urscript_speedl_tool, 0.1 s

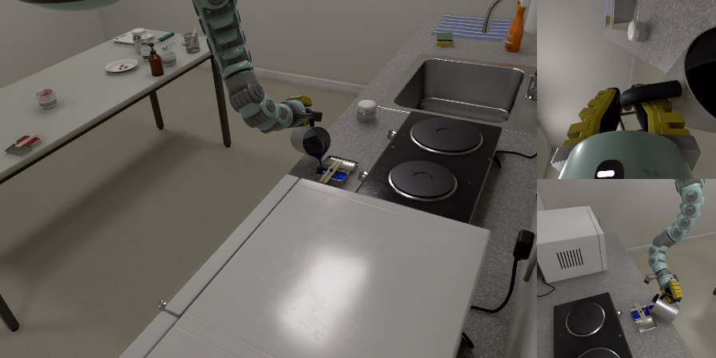R 59 606 1161, 50 31 81, 9 91 -41, 11. Camera 762, -4 58 81, 100 8 0

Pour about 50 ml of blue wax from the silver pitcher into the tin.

speedl(in_tool([0.000, 0.000, 0.000, 0.00, 0.00, 0.00]), a=5)
rq_move(242)
